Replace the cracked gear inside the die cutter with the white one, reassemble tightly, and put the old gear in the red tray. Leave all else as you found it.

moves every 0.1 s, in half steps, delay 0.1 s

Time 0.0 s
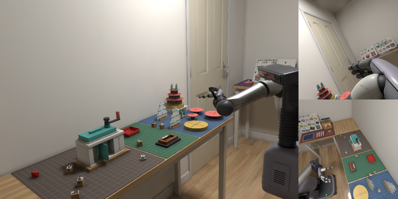C513 R574568545444507583579474556081t513490603i518589604m503590605r489590602e648560517

hold
R500498500
R500492500e500492500
R500484500e500484500
R500474500e500474500
R500466498e500464500
R498456498e500456500
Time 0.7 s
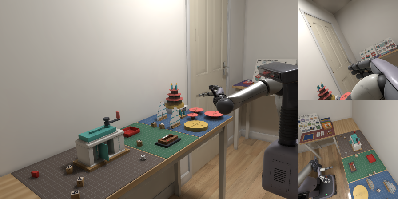C513 R574565545444507583579474556081t513490603i518589604m503590605r489590602e648558517

R498446498e500448500
R498438500e500444500
R500430500e502442498
R500434500e502442498
R500436500e502442498
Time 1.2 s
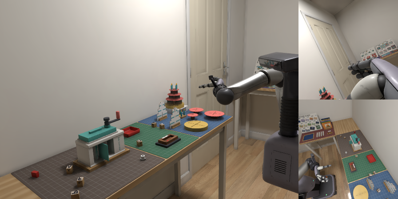C513 R574554545444507583579474556081t513490603i518589604m503590605r489590602e649548517

R500440500e500442500
R498442500e500442500
R498442498e500442500
R498442498e500442500
R500442498e500442500
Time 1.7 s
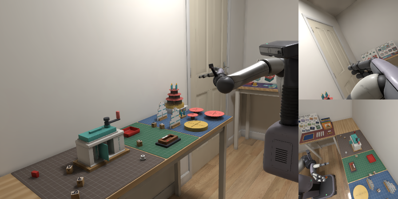C513 R574543545444507583579474556081t513490603i518589604m503590605r489590602e649537517

R500440500e500442500
R500442500e500442500
R500440500e500442500
R500442500e500442500
R500444500e500442500
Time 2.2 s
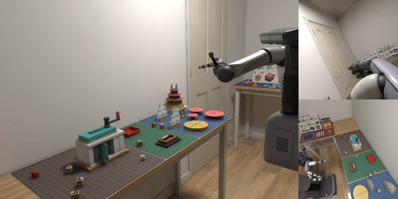C513 R574532545444507583579474556081t513490603i518589604m503590605r489590602e649526517

R500442498e500442500
R498442498e500442500
R498442498e500442500
R498440500e500442500
R498442500e500442500
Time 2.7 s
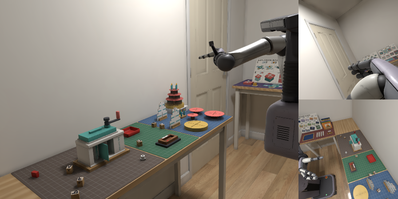C513 R574520545444507583579474556081t513490603i518589604m503590605r489590602e649514517

R500444500e500442500
R500442500e500442500
R500440500e500442500
R500442500e500442500
R500442498e500442500
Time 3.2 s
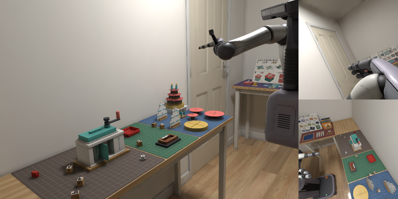C513 R574508545444507583579474556081t513490603i518589604m503590605r489590602e649503517

R500444498e500442500
R498440498e500442500
R498442500e500442500
R498442500e500442500
R498442500e500442500
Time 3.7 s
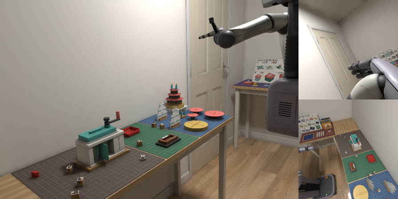C513 R574497545444507583579474556081t513490603i518589604m503590605r489590602e649492517

R500442500e500442500
R500440498e500442500
R500440498e500442500
R500444498e500442502
R500452500e498442502
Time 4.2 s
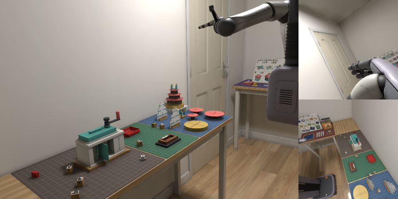C513 R574486545444507583579474556081t513490603i518589604m503590605r489590602e649480517

R498460500e496448502
R498470500e498462502
R498480500e498476500
hold
hold
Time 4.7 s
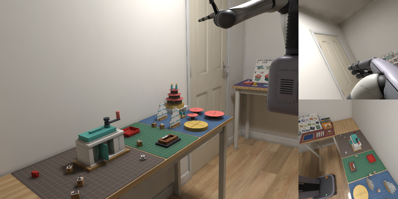C513 R574479545444507583579474556081t513490603i518589604m503590605r489590602e648471517

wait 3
Rr500496501
Ri501500500m501500500r500476499
Ri502500500r501449481
Rm502500500r502450459
Rr503470459
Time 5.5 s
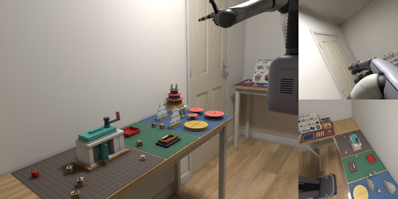C513 R574479545444507583579474556081t513490603i519589604m504590605r488564601e648471517

Rr502492471
hold
Rr500500495
R498500498
R494506499497498494500r500500499
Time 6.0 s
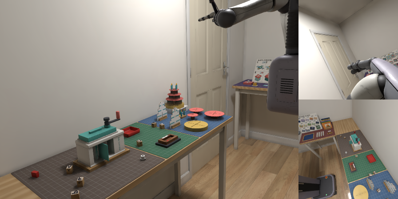C513 R574479545444507583579474556081t513489603i520589604m505590605r492534556e648471517

R484520498492492481500
R468542498486486464500
R452564496478478447500e484510534
R441586489474468428500e476514546
R432606480470456414500e473520557
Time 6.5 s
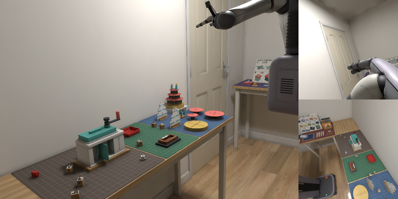C513 R569486544441524577568464564081t513489603i520589604m505590605r492534556e647471519

R429622467470444402500e470524563
R431634451469432393500e468530569
R439636436473420390500e467536573
R449632423477410392500e467542575
R460624413482400401500e469548575
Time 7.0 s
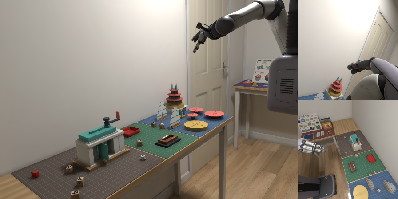C513 R557510537449571548514452587081t513489603i520589604m505590605r492534556e641476531

R473610406484394412500e471552573
R483592405489390424500e474554569
R491574408491392439500e478554566
R496556415496398453500e481552558
R501542426496406465500e484550550
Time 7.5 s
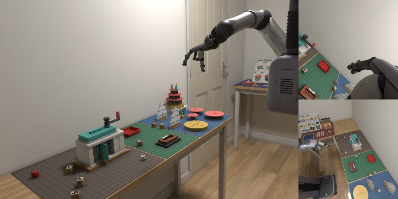C513 R552533517483598512427479565081t513489603i520589604m505590605r492534556e635486544

R503528438499420478500e487544543
R504518452498436486500
R502510466499454492500
R503506478498470496500
hold
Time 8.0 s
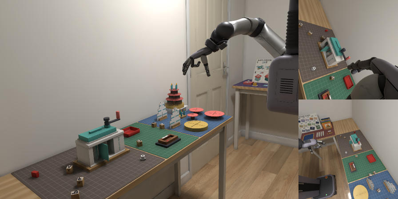C513 R553538506493600506403491524081t513489603i520589604m505590605r492534556e632494552

R501500494
hold
hold
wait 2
B501501500
B504506500
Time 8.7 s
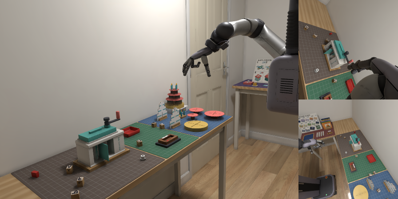C513 R553539505493600505402492519081t513489603i520589604m505590605r492534556e632495553

B508514500
B513522500
B518530500
B523538501
B527545501
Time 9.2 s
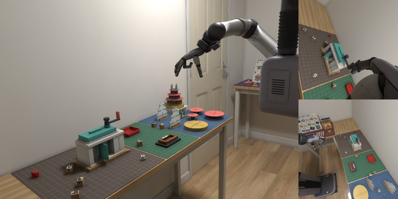C513 R542538502493600505402492519081t513489603i520589604m505590605r492534556e623495551

B530550500
B533555500
B535558501
B536561501
B537562501
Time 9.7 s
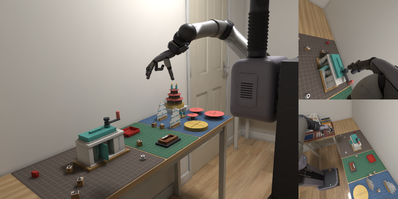C513 R514538496493600505402492519081t513489603i520589604m505590605r492534556e593495544

B537563500
B537562500
B536560500
B534556501
B531551501
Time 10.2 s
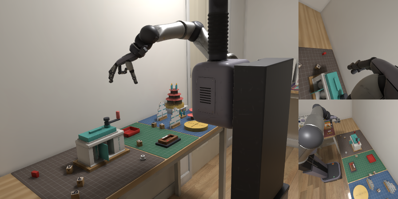C513 R474539485493600505402492519081t513489603i520589604m505590605r492534556e557495535

B527546501
B524540500
B520533500
B515525500
B510517500
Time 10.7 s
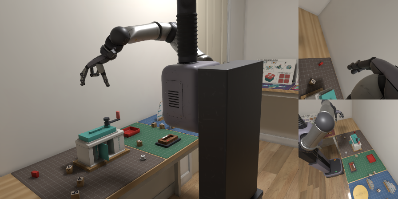C513 R449539479493600505402492519081t513489603i520589604m505590605r492534556e531495528

hold
hold
hold
hold
hold
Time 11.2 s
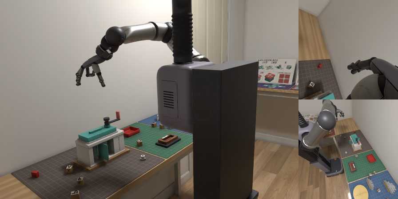C513 R447538478493600505402492519081t513489603i520589604m505590605r492534556e526495527

hold
hold
hold
R502508514500506500500t500501501i500497501m500498500
R502520534498514500500t500510501i500492501m500490500
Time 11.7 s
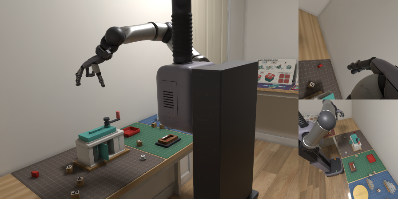C513 R447539478493600505402492519081t513489603i520589604m505590605r492534556e526495527

R501538561498526498500t500512501m500488500
R502550583496536498500i500495500m500495500
R502558597496542498500i500496500m500496500
R503562605496546498500t500498500i500498500r500500499
R503564607497546496500t500510501i500491501m500490499r500500498
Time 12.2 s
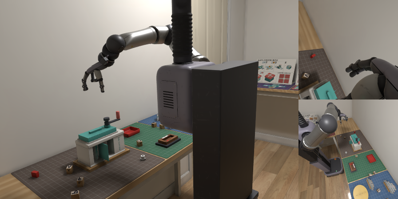C513 R447547492495600504408494538064t513502606i520579605m505579605r492534556e528497530

R503564607497546496500t500499499i501500500m500499500r500500499
R503564607497546496500t500513500i500494501m500495500r500500499
R503564607496546498500t500493498i500502499m500504500r500500501
R504562603496544498500t500498500i500499500m500499500
R504558597496542498500t500493499i500503499m500503500
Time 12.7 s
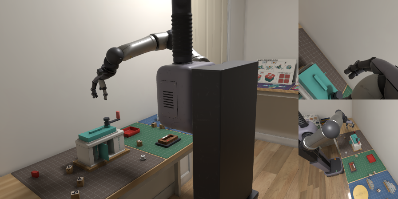C513 R448559513498600502424498565057t513506605i520575606m505575605r492534555e531502535

R504550583496536498500m500502500
R502538565498530498500
R501524540
hold
hold
